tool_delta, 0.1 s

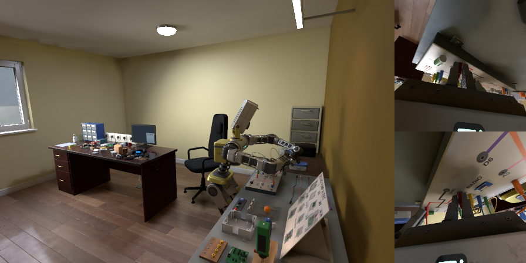R 599 615 1538, -19 79 59, -96 -2 -28, 10. L 711 621 1630, -60 80 -1, 2 0 -100, 11. Base. Camera 671, 0 17 99, 100 2 0

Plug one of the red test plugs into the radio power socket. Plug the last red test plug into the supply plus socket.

R501501501499500500490 L499500499500500500489 B500500500
